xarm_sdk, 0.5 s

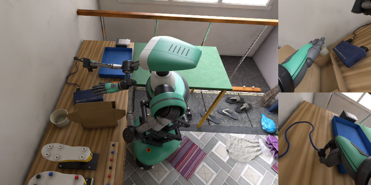R 573 -436 39, 21 -11 -97, -43 -91 1, 15, tips 15 26 124, 15 67 125, 7 45 63, -10 43 56, -22 42 51. L 415 -50 167, 44 -1 -90, -90 2 -44, 29, tips 56 -104 74, 27 -143 97, 5 -153 102, -18 -145 97, -40 -122 85. Base. Camera 282 667 1094, -9 -61 -79, -99 10 3
right.set_servo_cartesian([573.5, -435.5, 38.6, 179.3, -13.7, -25.0])
right.set_gripper_position(133)
right.move_thumb(14.6, 26.3, 124.2)
right.move_index(14.6, 67.3, 125.3)
right.move_middle(6.7, 45.2, 62.8)
right.move_ring(-9.9, 42.6, 56.0)
right.move_little(-21.9, 41.9, 51.2)
left.set_servo_cartesian([415.1, -50.2, 166.6, -154.1, -0.2, -91.1])
left.set_gripper_position(261)
left.move_thumb(55.6, -103.7, 74.0)
left.move_index(26.7, -143.5, 97.0)
left.move_middle(4.7, -152.8, 101.7)
left.move_ring(-17.6, -144.8, 97.5)
left.move_little(-40.0, -122.5, 84.7)
base.move(0.0, 0.0, 0.0)

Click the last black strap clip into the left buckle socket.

right.set_servo_cartesian([570.1, -335.6, 29.8, 179.6, -15.8, -27.1])
right.set_gripper_position(1)
right.move_thumb(16.7, 43.2, 119.7)
right.move_index(17.6, 50.4, 120.9)
right.move_middle(6.7, 44.7, 63.2)
right.move_ring(-10.1, 42.1, 56.3)
right.move_little(-21.5, 41.9, 51.2)
left.set_servo_cartesian([415.0, -50.1, 166.5, -154.1, -0.2, -91.1])
left.move_thumb(56.2, -103.5, 74.0)
left.move_index(26.7, -143.5, 96.9)
left.move_middle(4.6, -152.7, 102.4)
left.move_ring(-17.5, -144.3, 97.7)
left.move_little(-39.9, -121.8, 85.5)
base.move(-0.1, 0.1, 0.0)
